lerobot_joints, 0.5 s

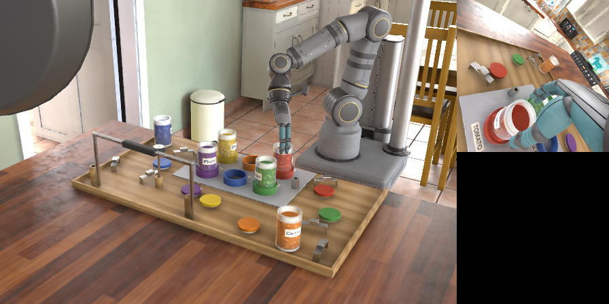R joints 50 -20 15 135 47 57 -89, 348 -67 113, 0 0 -100, 87 50 0, 68, tips 12 -2 105, 20 79 106, 6 79 105. Torso joints 534. Base. Camera 1581 474 705, -78 -46 -42, -51 86 2
{"j1.pos": 49.9, "j2.pos": -19.8, "j3.pos": 14.8, "j4.pos": 134.9, "j5.pos": 47.1, "j6.pos": 56.7, "j7.pos": -89.3, "grip.pos": 84, "thumb_x.pos": 12.4, "thumb_y.pos": -1.9, "thumb_z.pos": 104.6, "index_x.pos": 20.3, "index_y.pos": 78.7, "index_z.pos": 105.7, "middle_x.pos": 5.7, "middle_y.pos": 78.6, "middle_z.pos": 105.3, "t1.pos": 533.9, "forward.pos": 0.0, "left.pos": 0.0, "turn_left.pos": 0.0}

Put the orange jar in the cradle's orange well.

{"j1.pos": 46.4, "j2.pos": -0.6, "j3.pos": 24.2, "j4.pos": 109.8, "j5.pos": 36.4, "j6.pos": 50.2, "j7.pos": -67.4, "grip.pos": 84, "thumb_x.pos": 12.4, "thumb_y.pos": -1.0, "thumb_z.pos": 104.6, "index_x.pos": 20.3, "index_y.pos": 79.2, "index_z.pos": 105.6, "middle_x.pos": 5.7, "middle_y.pos": 79.3, "middle_z.pos": 105.3, "t1.pos": 533.9, "forward.pos": 0.0, "left.pos": 0.1, "turn_left.pos": 0.0}
